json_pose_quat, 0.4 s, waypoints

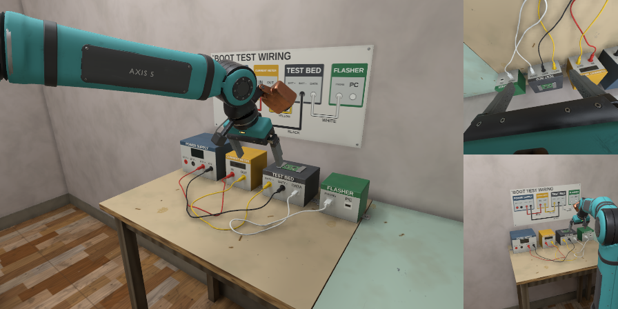R 648 -190 196, 48 -1 -88, 3 100 0, 110. Camera 56 -534 439, 76 56 -33, 58 -81 -3
{"arm": {"position": [0.648, -0.190, 0.196], "rotation": [0.247, 0.016, 0.969, -0.003], "gripper": 0.110}}

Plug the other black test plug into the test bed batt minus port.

{"arm": {"position": [0.645, -0.190, 0.198], "rotation": [0.245, 0.016, 0.969, -0.003]}}
